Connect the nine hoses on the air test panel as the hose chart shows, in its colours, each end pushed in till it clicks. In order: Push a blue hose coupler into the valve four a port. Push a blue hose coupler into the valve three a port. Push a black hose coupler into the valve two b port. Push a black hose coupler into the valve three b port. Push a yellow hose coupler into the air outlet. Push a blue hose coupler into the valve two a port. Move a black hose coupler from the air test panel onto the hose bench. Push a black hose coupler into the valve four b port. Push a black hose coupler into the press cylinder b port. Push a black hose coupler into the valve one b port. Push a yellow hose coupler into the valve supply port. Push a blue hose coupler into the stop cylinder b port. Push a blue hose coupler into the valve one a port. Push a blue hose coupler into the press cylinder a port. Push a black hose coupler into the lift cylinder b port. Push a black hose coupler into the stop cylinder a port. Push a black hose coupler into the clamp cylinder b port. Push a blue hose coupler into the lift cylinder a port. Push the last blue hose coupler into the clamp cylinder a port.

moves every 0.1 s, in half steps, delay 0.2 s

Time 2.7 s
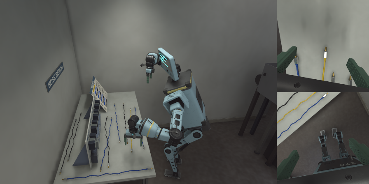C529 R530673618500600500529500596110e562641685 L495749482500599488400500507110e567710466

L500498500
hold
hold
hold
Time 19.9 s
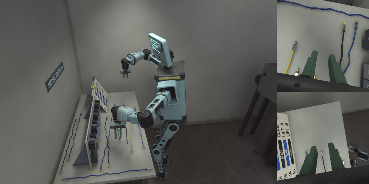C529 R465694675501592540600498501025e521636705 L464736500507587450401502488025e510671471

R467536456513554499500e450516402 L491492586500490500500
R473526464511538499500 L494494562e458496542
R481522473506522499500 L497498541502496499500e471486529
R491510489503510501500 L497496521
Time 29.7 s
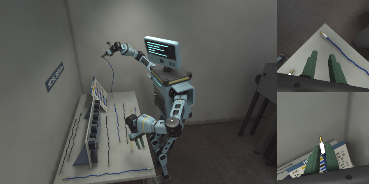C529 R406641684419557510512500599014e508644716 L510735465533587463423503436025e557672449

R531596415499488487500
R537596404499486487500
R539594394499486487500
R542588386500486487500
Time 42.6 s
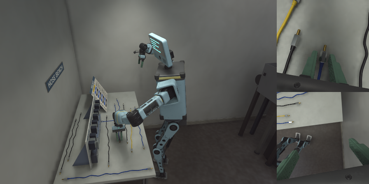C529 R509667709486599497476500597110e580644743 L463769516511586451402500479024e498685488

hold
hold
hold
L497492508500504500500
L494482516500510500500
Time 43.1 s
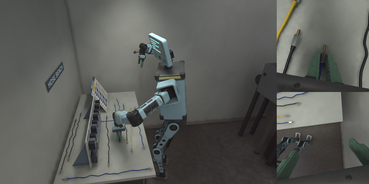C529 R509667709486599497476500597110e580644743 L463769516511586451402500479014e498685488

L486470526500522500500
L479462536500534500500
L473458541502546499500
L470460540500554500500
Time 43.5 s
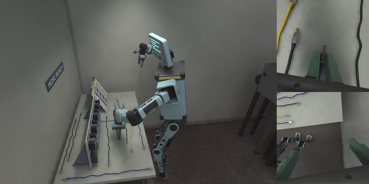C529 R509667709486599497476500597110e580644743 L460762522500587450400500499014e496683489

L467466539500556500500
L463472539499556498500e486478509
L461476540500556500500e489478509
L459482541500556500500
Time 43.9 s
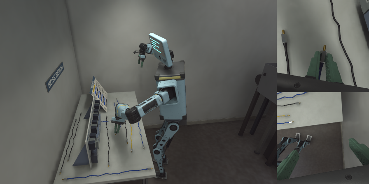C529 R509667709486599497476500597110e580644743 L453755530482587453407500536014e493679491

L457486540500556500500
L458492539500558500500
L458494537502556499500
L458498533502556499500
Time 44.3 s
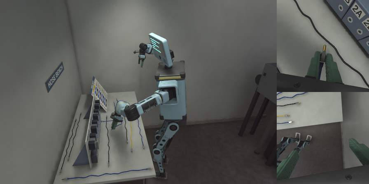C529 R509667709486599497476500597110e580644743 L444752538464586464430500571014e492676492

L458504528500556500500
L457506526500556500500
L458510519500548500500
L459514512500538500500
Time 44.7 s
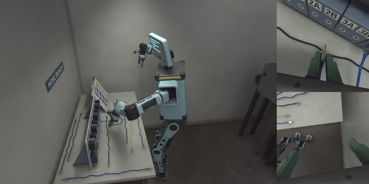C529 R509667709486599497476500597110e580644743 L435752545453587482465500594014e492675491

L470516507500526500500
L482510504502514499500
L491504500502506499500
L497500499500502500500
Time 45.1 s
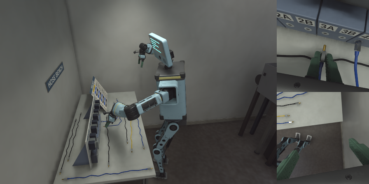C529 R509667709486599497476500597110e580644743 L428755547451587492485500599014e492675492

L500500500
hold
hold
L494500496
L488500492499500503500
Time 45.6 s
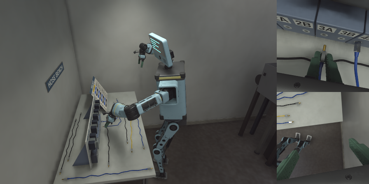C529 R509667709486599497476500597110e580644743 L428755547451587493486500599014e492675492

L481500491500500504500
L478500490500500504500
L478498490
L480498494
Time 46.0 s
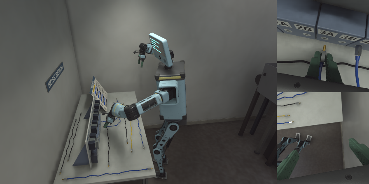C529 R509667709486599497476500597110e580644743 L424755545449585493486500599014e492675492

L479498497499498503500
L478498495
L470496492501500506500
L472496491499500507500
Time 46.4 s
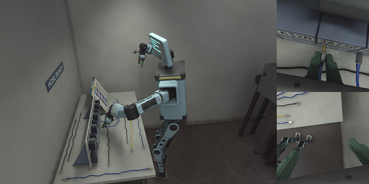C529 R509667709486599497476500597110e580644743 L421755544448585492485500599014e491676493

L472494491
L469494490499498507500
hold
L479494492
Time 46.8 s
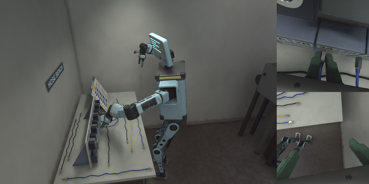C529 R509667709485599497476500597110e580644743 L419755544448585492486500599014e491676494

L489498496500500504500
L502500499500500500500e497492499
L504500500
hold
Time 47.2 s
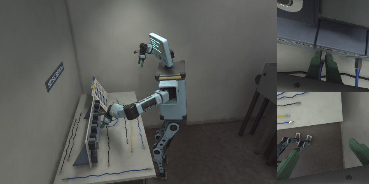C529 R509667709485599497476500597110e580644743 L419755544448585493486500599014e491675493

hold
hold
L500500500
hold
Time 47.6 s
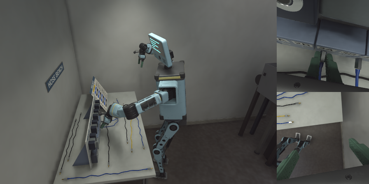C529 R509667709486599497476500597110e580644743 L419755544448585493485500599014e490675493

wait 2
L502500499500500500511
L504500500
L504498500
hold
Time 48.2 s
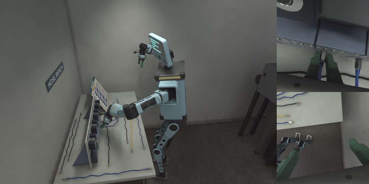C529 R509667709486599497476500597110e580644743 L420755544448585493485500599025e491675493

L500498500
L504492500
L513478500499498498500
L528462498500492500500
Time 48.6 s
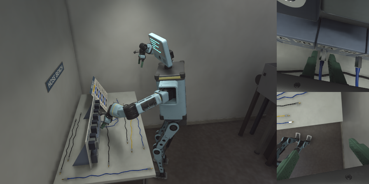C529 R509667709486599497476500597110e580644743 L420755544448585493486500599025e491674493

L540450497500482500500
L552450489500468500500
L558458482500454500500
L563474475500446500500
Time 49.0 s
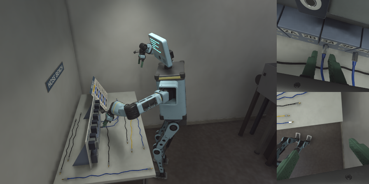C529 R509667709486599497476500597110e580644743 L429745543450585486472500596025e493671489

L563484469499442498500
L567496465501442497500
L571502463502440499500e506502493
L575508461500440500500e507504492
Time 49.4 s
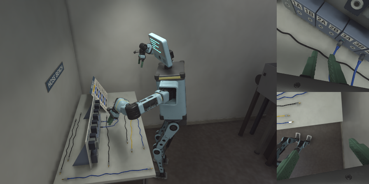C529 R509667709486599497476500597110e580644743 L441741537458586469440500580025e494671487

L576510460500440500500e510508489
L575514461499442498500
L571518463501442497500
L568522466502442499500
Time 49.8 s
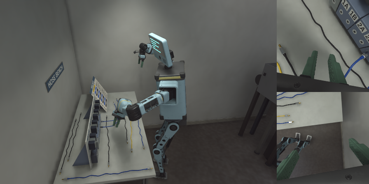C529 R509667709486599497476500597110e579644743 L457743529475586455412499547025e497672485

L566530467500444500500
L561536470500450500500
L554540473500456500500
L538536482500470500500
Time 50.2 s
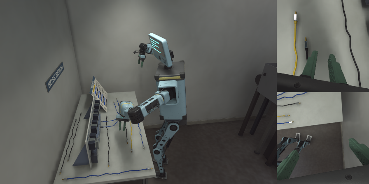C529 R509667709486599497476500597110e580644743 L473749521499586450400500502025e501676481

L524526489500484500500
L511514495502494499500
L504506500502498499500
hold
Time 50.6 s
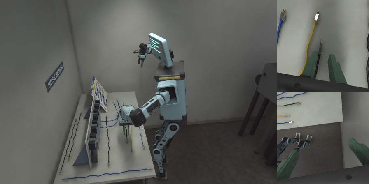C529 R509667709486599497476500597110e580644743 L479755518506586450401500487025e503678480

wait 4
L497500499
hold
L498500501
hold
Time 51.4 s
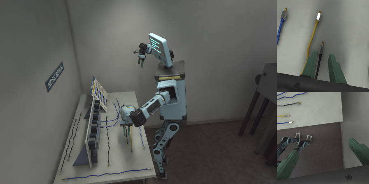C529 R509667709486599497476500597110e580644743 L479755518507587451401500487025e503678480

hold
L501506497
L503516492
L505528487500498500500
L504536485
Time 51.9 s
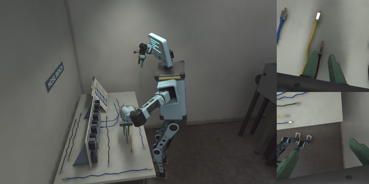C529 R509667709486599497476500597110e580644743 L479756518507587451401500487025e503679480

L504536485500498500500
L503534488
L503528492
L500524496
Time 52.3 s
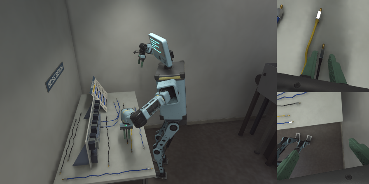C529 R509667709486599497476500597110e580644743 L480763515508587451401500485025e504682479

L501518497
L502512499e495498504
hold
hold
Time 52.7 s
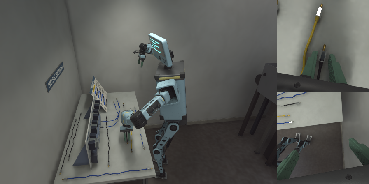C529 R509667709486599497476500597110e580644743 L480769514508587451401500485025e504683480

hold
L500500500500500500475
hold
hold
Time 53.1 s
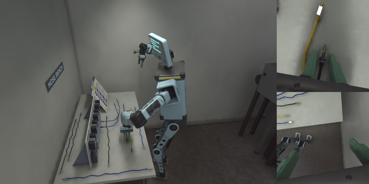C529 R509667709486599497476500597110e580644743 L480769514507587451401500485025e503682480

hold
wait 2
L496492506500504500500
L491482513500510500500
L481470526500520500500
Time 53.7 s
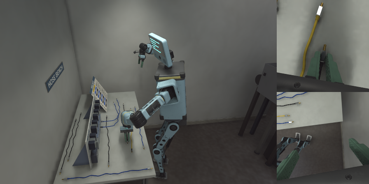C529 R509667709486599497476500597110e580644743 L480768514507587451401500485014e503682480

L472460535500532500500
L463456535500544500500
L455458532500552500500
L448464526499556498500
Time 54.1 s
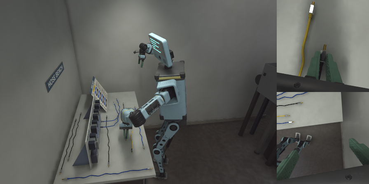C529 R509667709486599497476500597110e580644743 L475761520498587450400500504014e501680482

L443470524500556500500
L438476524500556500500
L435480521500556500500
L433484522500556500500
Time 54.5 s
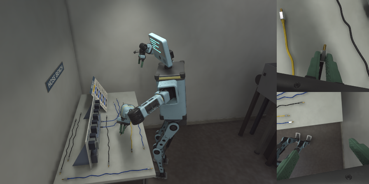C529 R509667709486599497476500597110e580644743 L462753526476587456413500549014e499676483

L433488522500556500500
L436494523500556500500e497484499
L434498524500558500500e497484499
L437504525500556500500
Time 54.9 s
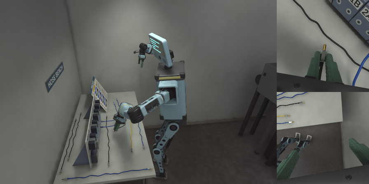C529 R509667709486599497476500597110e580644743 L449751530462587468437501577014e498673483

L435508521500552500500
L442514513502542499500
L451518509502534499500
L465516505500522500500
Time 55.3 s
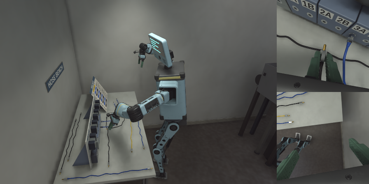C529 R509667709486599497476500597110e579644743 L434752536452587487475500597014e497672484

L478512501500510500500
hold
hold
hold
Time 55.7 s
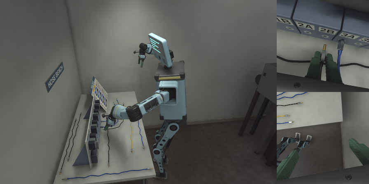C529 R509667709486599497476500597110e579644743 L428755536451587492485500599014e496673485

L500500500
hold
L494500496501500502500
L489500494
L483500492499500503500
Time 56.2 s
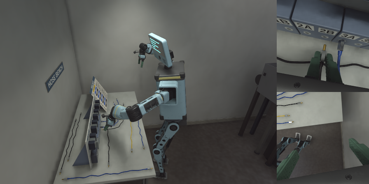C529 R509667709486599497476500597110e579644743 L428755536450586493485500599014e496673485

L480500494
L480500494
L480500496
L482498495499500503500
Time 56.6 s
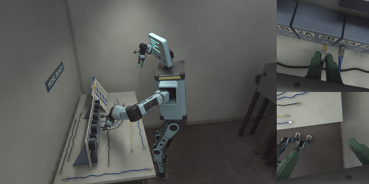C529 R509667709486599497476500597110e579644743 L425755535449586492485500599014e496673486

L480498494500500504500
L475496494499500507500
L474496492
L472494491499498507500
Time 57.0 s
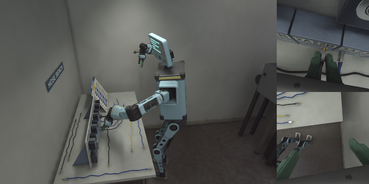C529 R509667709486599497476500597110e579644743 L422755534449586493485500599014e495673487

L469494490
L476494491499498507500
L479494492
L489498496499500503500
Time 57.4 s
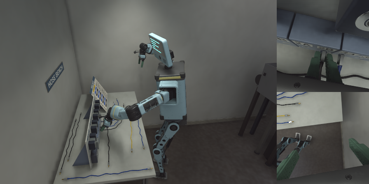C529 R509667709485599497476500597110e580644743 L421755534449586492485500599014e495673487

L502500499500500500500
L504500500
hold
L504500500499500498500
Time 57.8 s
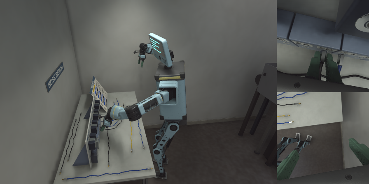C529 R509667709486599497476500597110e579644743 L421755534449586493485500599014e495673487

hold
hold
L504500500500500500511
hold
